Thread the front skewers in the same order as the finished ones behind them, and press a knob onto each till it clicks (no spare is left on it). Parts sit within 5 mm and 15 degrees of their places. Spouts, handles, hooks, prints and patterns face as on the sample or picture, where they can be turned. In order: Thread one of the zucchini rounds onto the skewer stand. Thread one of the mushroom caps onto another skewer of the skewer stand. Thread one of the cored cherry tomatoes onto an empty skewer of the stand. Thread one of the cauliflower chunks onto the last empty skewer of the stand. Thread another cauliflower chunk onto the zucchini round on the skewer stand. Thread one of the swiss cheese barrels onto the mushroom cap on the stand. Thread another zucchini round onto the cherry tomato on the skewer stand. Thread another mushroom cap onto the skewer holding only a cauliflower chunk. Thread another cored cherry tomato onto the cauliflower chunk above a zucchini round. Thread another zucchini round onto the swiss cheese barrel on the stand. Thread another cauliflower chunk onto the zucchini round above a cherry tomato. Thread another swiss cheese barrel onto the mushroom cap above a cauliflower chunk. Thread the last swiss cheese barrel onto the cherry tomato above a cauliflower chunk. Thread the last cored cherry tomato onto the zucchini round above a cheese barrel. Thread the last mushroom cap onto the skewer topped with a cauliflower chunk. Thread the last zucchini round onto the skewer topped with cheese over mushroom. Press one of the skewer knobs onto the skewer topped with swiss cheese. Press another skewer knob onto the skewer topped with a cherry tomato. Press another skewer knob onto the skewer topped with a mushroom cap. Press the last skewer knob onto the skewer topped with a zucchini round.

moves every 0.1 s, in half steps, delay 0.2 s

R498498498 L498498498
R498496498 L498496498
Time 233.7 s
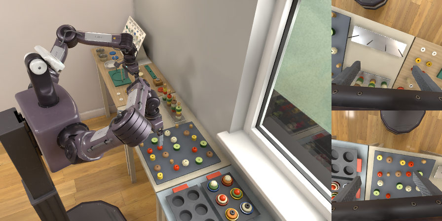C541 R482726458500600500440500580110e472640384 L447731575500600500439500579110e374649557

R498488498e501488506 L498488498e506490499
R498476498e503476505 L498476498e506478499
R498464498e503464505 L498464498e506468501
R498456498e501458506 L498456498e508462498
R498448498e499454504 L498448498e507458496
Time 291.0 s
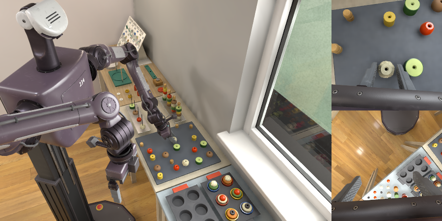C541 R467679364500600500527500596110e402593328 L510790515550587506512500401040e446671555

L500498500500500500495
L500498500500500500495
L498498500500500500495
L498498498
L498498498502500500495
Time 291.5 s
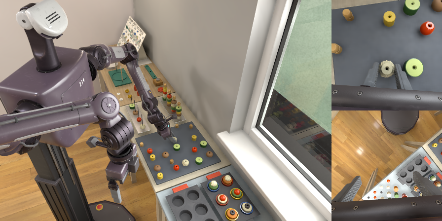C541 R467679364500600500527500596110e402593328 L510790515549587506512500401032e446672555

L498498498502500500504
hold
hold
L493474506
L485448516500498498500
L468436531498496500500
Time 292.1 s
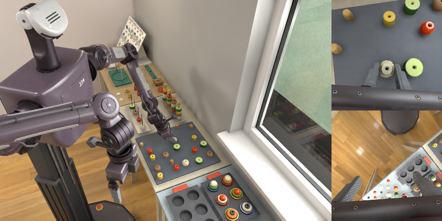C541 R467679364500600500527500596110e402593328 L510790515549587506512500401031e446672555

L451436547500496500500
L443442559500494500500
L440452564500492500500
L439458568500492500500
L435464569500494500500
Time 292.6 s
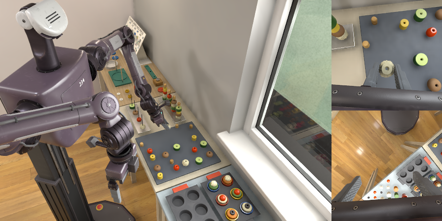C541 R467679364500600500527500596110e402593328 L499773527549587508517500401031e443652562

L435464569500494500500
L437464569500492498500
L435464569500492498500
L433466570500492500500e494452491
L435466567500492500500e492458491
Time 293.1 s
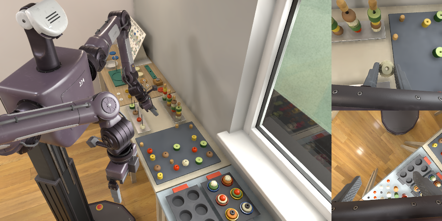C541 R467679364500600500527500596110e402593328 L482763547549587511524500403031e440631562

L435468569502494500500
L434472572502494500500
L434478572500492500500
L432486572500492500500
L430494572500492500500
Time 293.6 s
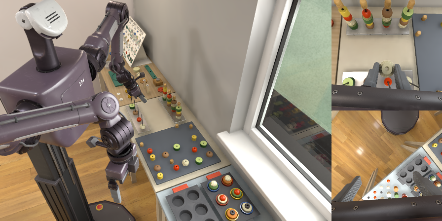C541 R467679364500600500527500596110e402593328 L462754569548587515531500405031e439620559

L432502572500492500500
L434508572502492500500
L445512557502494500500
L459514539500496500500
L478508521
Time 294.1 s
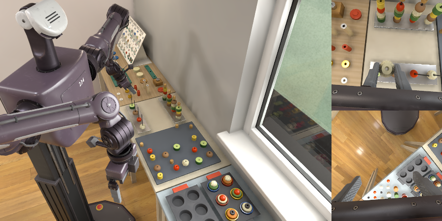C541 R467679364500600500527500596110e402593328 L446755587546587519537500407031e440625561

hold
L496498499
hold
L498500498
L498508498
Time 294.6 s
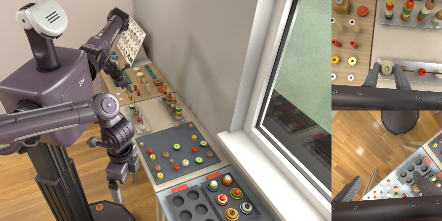C541 R467679364500600500527500596110e402593328 L442757591546587519538500408031e439630562

L497518497
L497522497
L498524498
L498540498
L499556496
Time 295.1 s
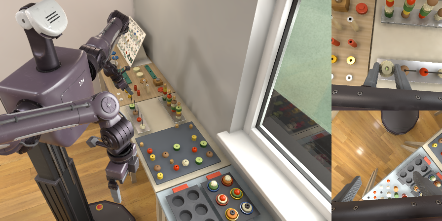C541 R467679364500600500527500596110e402593328 L442762591546587519538500408031e439635563

L499566496500498500500
L499570496498498500504
L499570496
L499566496
L499550494
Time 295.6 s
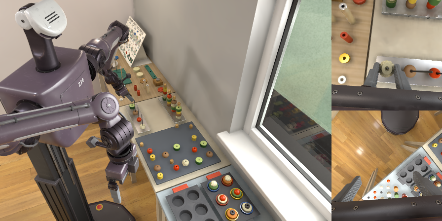C541 R467679364500600500527500596110e402593328 L442776592546586520539500408030e437647564

L499530494500500500515
L499516496
hold
hold
hold
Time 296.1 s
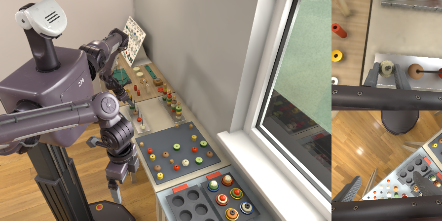C541 R467679364500600500527500596110e402593328 L442784591546586520539500408030e436656563

hold
hold
hold
hold
hold
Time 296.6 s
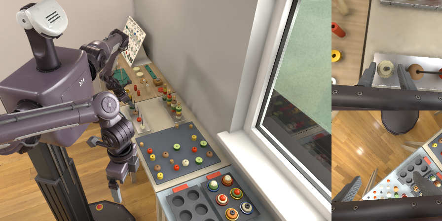C541 R467679364500600500527500596110e402593328 L442785591546587519539500408045e436657563

L498470498
L498440498500500500494
L498416500
L499402494
L506400478500506500500
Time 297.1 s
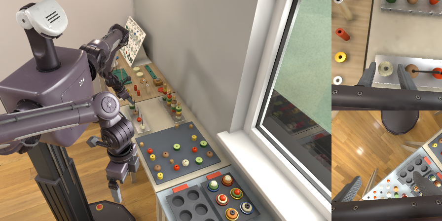C541 R467679364500600500527500596110e402593328 L442774591546587520539500408045e438646564

L514416458500512500500
L524450429500520498500
L533484407500526498500e497470495
L535500398498528500500
L537502398498528500500
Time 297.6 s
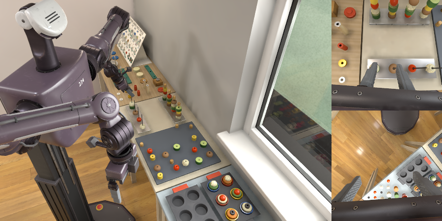C541 R467679364500600500527500596110e402593328 L447756576548587513526501403039e439627561

L535502394500528498500
L535500394500528498500
L535500394500528500500
L535500396500528500500
L535500396500528500500
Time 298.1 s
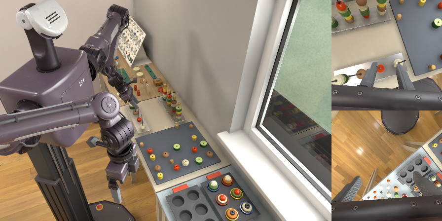C541 R467679364500600500527500596110e402593328 L458757548550587500499501400039e440625561

L535502396500528500500
L533508397498528500500
L531516397498528500500
L530530402500528500500
L529544408500526500500
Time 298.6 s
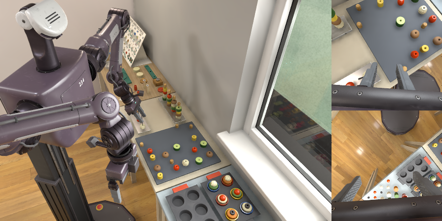C541 R467679364500600500527500596110e402593328 L468759519548587486472500404039e440631562

L530548410500524500500
L528550410500524500500
L528550410500524500500
L527548414500524500500
L521540428498520500500
